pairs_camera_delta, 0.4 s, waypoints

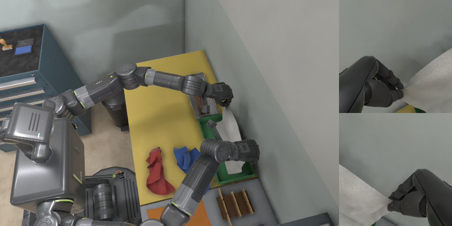R 295 154 844, 31 44 85, 93 -34 -16, 0, tips 15 40 126, 21 53 126, 3 49 127, -12 47 122, -28 49 109. L 246 -40 973, 31 44 84, -93 34 16, 0, tips 15 -40 125, 22 -52 126, 4 -51 125, -12 -47 121, -27 -48 110. Base. Camera 1037, -6 -51 -86

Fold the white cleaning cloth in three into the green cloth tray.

R: position x=+28 y=+4 z=+18 rotation rx=+0.4 ry=+1.9 rz=-1.1 thumb thumb_x=+2 thumb_y=+23 thumb_z=-8 index index_x=-1 index_y=-11 index_z=-4 middle middle_x=+1 middle_y=-6 middle_z=-3 ring ring_x=+0 ring_y=+1 ring_z=-1 little little_x=+0 little_y=+0 little_z=+0 | L: position x=+27 y=+4 z=+19 rotation rx=+0.6 ry=+1.9 rz=-1.2 thumb thumb_x=+2 thumb_y=-18 thumb_z=-7 index index_x=-1 index_y=+10 index_z=-4 middle middle_x=+0 middle_y=+4 middle_z=-2 ring ring_x=+0 ring_y=-1 ring_z=+0 little little_x=+0 little_y=+0 little_z=+0 | base forward=+0 left=+0 turn_left=+0.0
